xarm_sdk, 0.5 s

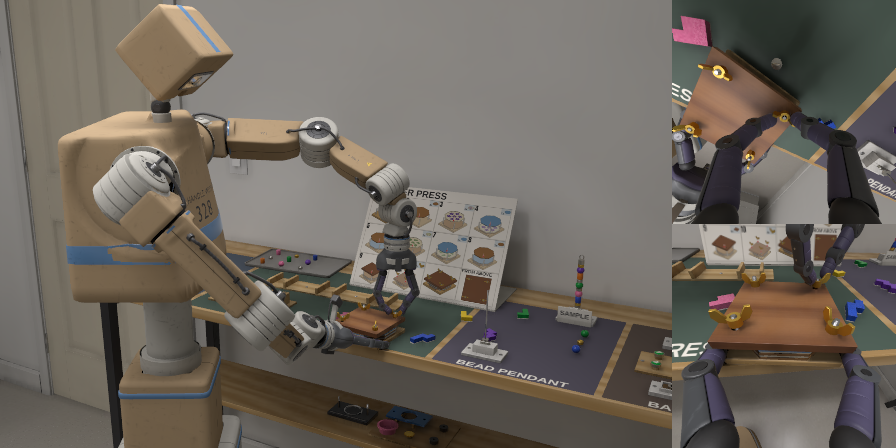R 407 133 11, 54 75 -38, 81 -59 -1, 118, tips 0 -68 146, 0 67 147. L 493 176 65, 0 1 -100, 100 5 0, 15, tips 0 16 146, 0 -16 146. Base. Camera 336 -1414 692, 1 97 -26, 100 -1 -1
right.set_servo_cartesian([406.5, 132.6, 11.0, -179.0, -67.8, 52.9])
right.set_gripper_position(794)
right.move_thumb(0.0, -67.5, 146.4)
right.move_index(0.0, 66.8, 147.1)
left.set_servo_cartesian([492.8, 176.4, 64.6, -179.7, -0.3, 92.9])
left.set_gripper_position(103)
left.move_thumb(0.0, 16.1, 146.3)
left.move_index(0.0, -15.8, 146.4)
base.move(0.0, 0.0, 0.0)

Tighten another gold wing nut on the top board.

right.set_servo_cartesian([406.4, 132.8, 10.4, -179.6, -67.9, 53.6])
right.set_gripper_position(696)
right.move_thumb(0.0, -46.1, 149.9)
right.move_index(0.0, 31.9, 150.1)
left.set_servo_cartesian([491.8, 176.3, 64.3, -179.7, -0.2, 23.7])
left.set_gripper_position(85)
left.move_thumb(0.0, 15.2, 145.3)
left.move_index(0.0, -13.8, 146.4)
base.move(0.1, -0.1, 0.0)
